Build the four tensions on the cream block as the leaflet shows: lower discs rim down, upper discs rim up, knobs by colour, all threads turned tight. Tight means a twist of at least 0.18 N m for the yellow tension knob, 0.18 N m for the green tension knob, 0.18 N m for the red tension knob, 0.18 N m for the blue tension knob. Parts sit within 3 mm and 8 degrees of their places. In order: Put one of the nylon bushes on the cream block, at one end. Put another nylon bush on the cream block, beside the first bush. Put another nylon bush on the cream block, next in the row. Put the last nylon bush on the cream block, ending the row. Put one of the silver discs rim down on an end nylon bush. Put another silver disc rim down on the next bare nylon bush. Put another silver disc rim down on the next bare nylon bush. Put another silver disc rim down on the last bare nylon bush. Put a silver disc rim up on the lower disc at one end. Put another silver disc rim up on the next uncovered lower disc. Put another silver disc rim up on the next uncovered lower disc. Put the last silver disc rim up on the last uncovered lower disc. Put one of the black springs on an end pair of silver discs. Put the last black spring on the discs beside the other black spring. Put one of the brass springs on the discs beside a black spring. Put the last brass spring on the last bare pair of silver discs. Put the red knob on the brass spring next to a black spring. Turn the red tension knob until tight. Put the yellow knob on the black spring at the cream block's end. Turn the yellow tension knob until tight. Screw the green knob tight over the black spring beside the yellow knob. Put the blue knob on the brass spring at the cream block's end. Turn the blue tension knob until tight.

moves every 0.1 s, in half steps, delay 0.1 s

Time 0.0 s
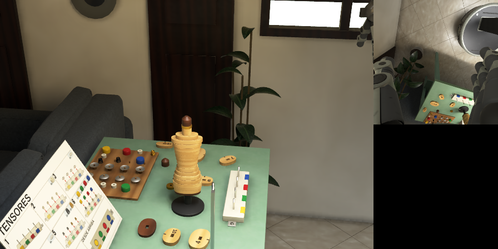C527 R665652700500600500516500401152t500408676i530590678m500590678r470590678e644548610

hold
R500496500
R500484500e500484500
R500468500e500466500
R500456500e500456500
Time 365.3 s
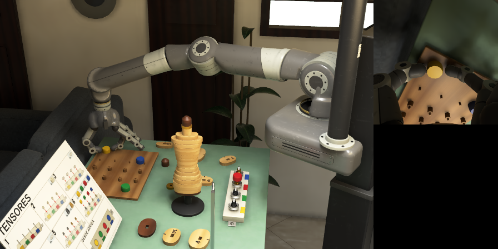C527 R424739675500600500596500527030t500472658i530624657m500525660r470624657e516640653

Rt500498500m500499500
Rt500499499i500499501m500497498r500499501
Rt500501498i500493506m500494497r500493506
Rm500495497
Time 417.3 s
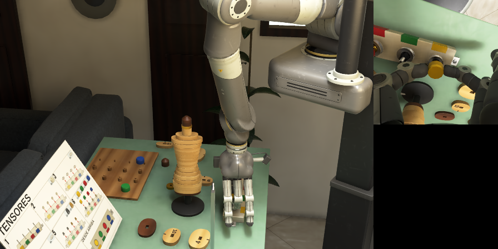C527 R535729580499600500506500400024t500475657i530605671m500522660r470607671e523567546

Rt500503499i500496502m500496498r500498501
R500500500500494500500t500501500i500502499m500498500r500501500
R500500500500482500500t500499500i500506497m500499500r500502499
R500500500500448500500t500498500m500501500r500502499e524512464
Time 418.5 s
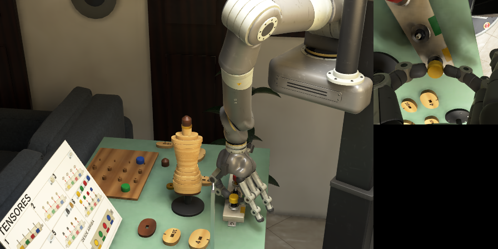C527 R534729580500600500580500440029t500472657i530605671m500524660r470607671e535574530

R502498501500506500500t500504499i500517488m500493497r500516488
R502498501500518500500t500508497i500508494m500487494r500510492
R502500501500552500500t500510495i500494504m500483491r500498501
R502500501500588500500i500492506m500486493r500492506
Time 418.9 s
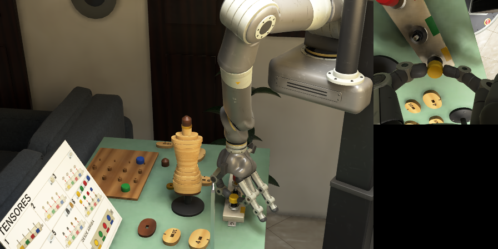C527 R535729580500600500572500431024t500473657i530619662m500522659r470620661e534573531

R500498500500604500500t500509497i500492506m500488495r500492506
R501498503501598498500t500508498i500492505m500489496r500492506
R502498501501558498500t500507498i500492505m500490496r500492505
R502498501500518500500t500505498i500492505m500492496r500492505
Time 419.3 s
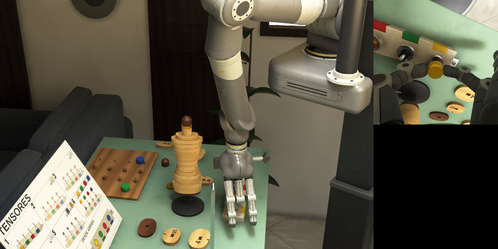C527 R534729580500600500509500400024t500475657i530608669m500522660r470611668e524568544

Rt500504498i500492505m500493497r500492505
Rt500503499i500492504m500495498r500492504
Rt500502499i500497502m500496499r500496502
R502500501498492499500t500501500i500502499m500498500r500501499
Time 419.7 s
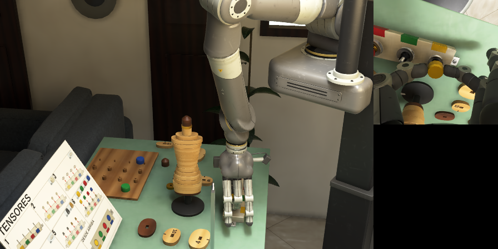C527 R534729580500600500505500400025t500474658i530599675m500522660r470601674e523567546

R502500501500482500500t500499500i500506497m500500499r500506497e509506486
R502500501500446500500t500498500m500502500
R500500500500410500500
R500500500500396500500t500498500i500501499e555530429
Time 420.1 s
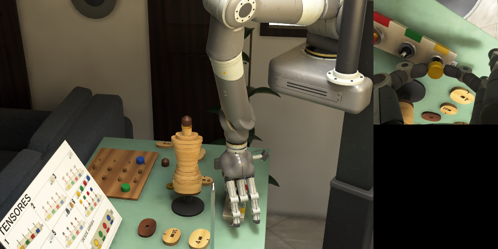C527 R535729580500600500535500406028t500473658i530604672m500524660r470606671e525568543

R498500499500402500500
R500500500499440502500
R500500500499482502500
hold
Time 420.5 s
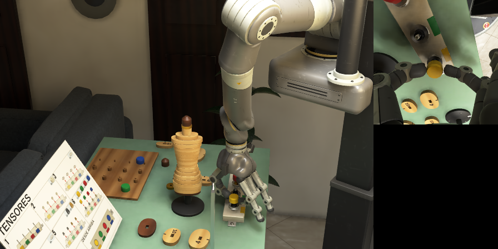C527 R535729580500600500580500440030t500471658i530604672m500524660r470606671e535574531

hold
R501500498500506500500t500504500i500520485m500498500r500518486
R498500499500518500500t500504499i500519486m500495498r500517487
R498500499500554500500t500507498i500510493m500490496r500509493
